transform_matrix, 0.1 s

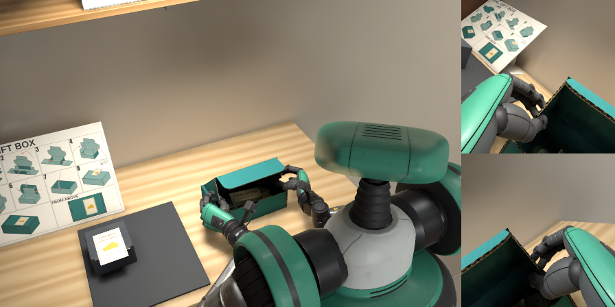R 533 -105 960, 84 47 -29, 53 -82 22, 12, tips 14 35 124, 24 65 126, 6 60 124, -10 43 56, -22 42 51. L 531 107 963, 85 -45 -27, -51 -83 -23, 3, tips 15 -41 123, 24 -62 126, 6 -57 125, -10 -43 56, -22 -42 51. Base. Camera -410 470 1912, 72 -32 -61, -43 -90 -4
right matrix: 0.131 0.534 0.835 0.533 0.338 -0.816 0.469 -0.105 0.932 0.221 -0.287 0.960; gripper: 0.012; thumb: 0.014 0.035 0.124; index: 0.024 0.065 0.126; middle: 0.006 0.060 0.124; ring: -0.010 0.043 0.056; little: -0.022 0.042 0.051
left matrix: 0.123 -0.511 0.851 0.531 -0.335 -0.829 -0.449 0.107 0.934 -0.230 -0.273 0.963; gripper: 0.003; thumb: 0.015 -0.041 0.123; index: 0.024 -0.062 0.126; middle: 0.006 -0.057 0.125; ring: -0.010 -0.043 0.056; little: -0.022 -0.042 0.051
base: 0.000 0.000 0.000

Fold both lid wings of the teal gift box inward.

right matrix: 0.130 0.536 0.834 0.534 0.338 -0.815 0.471 -0.105 0.932 0.220 -0.287 0.960; gripper: 0.021; thumb: 0.015 0.030 0.124; index: 0.024 0.067 0.125; middle: 0.006 0.063 0.124; ring: -0.010 0.042 0.060; little: -0.022 0.041 0.055
left matrix: 0.124 -0.520 0.845 0.532 -0.337 -0.824 -0.457 0.104 0.933 -0.228 -0.277 0.962; gripper: 0.000; thumb: 0.016 -0.050 0.119; index: 0.023 -0.053 0.123; middle: 0.006 -0.055 0.124; ring: -0.010 -0.044 0.056; little: -0.022 -0.042 0.052
